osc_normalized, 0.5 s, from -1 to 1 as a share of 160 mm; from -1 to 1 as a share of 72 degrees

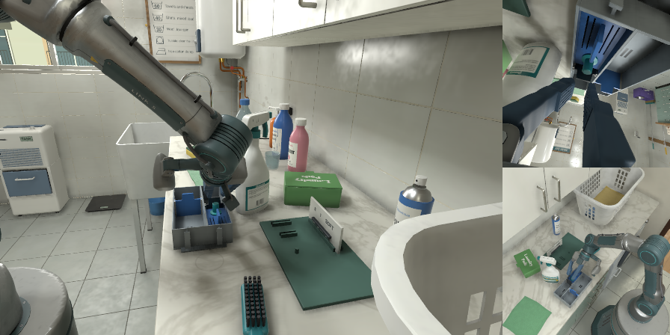R 392 309 97, -28 69 -67, -93 -37 1, 20. Base. Camera 561 -306 395, -11 93 -35, 99 13 2

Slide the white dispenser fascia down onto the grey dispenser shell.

[0.406, -0.036, 0.228, -0.243, -0.097, 0.004, 0.54, 0.000, 0.000, 0.000]
